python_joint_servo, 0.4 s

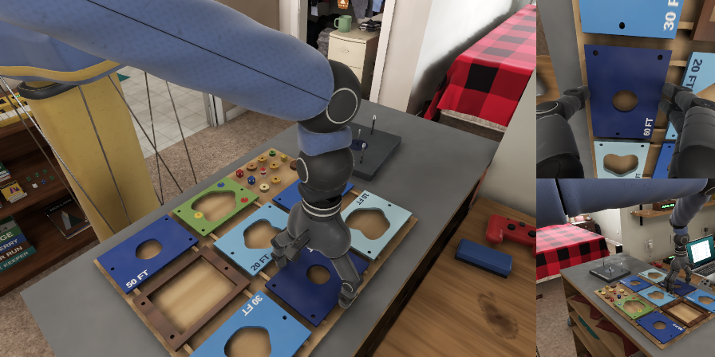R joints 98 38 -126 84 -60 10 -26, 850 -351 889, -1 1 -100, -95 31 1, 114, tips 0 -69 177, 15 68 178, -15 67 178. Torso joints 806. Camera 953 -728 1438, -35 69 -63, 91 42 -4
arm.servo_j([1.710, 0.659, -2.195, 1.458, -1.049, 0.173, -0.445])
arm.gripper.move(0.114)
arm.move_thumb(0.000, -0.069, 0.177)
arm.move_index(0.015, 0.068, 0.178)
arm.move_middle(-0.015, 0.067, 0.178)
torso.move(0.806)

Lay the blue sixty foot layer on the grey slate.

arm.servo_j([1.746, 0.669, -2.181, 1.487, -1.083, 0.180, -0.436])
arm.gripper.move(0.099)
arm.move_thumb(0.000, -0.036, 0.176)
arm.move_index(0.015, 0.040, 0.178)
arm.move_middle(-0.015, 0.039, 0.178)
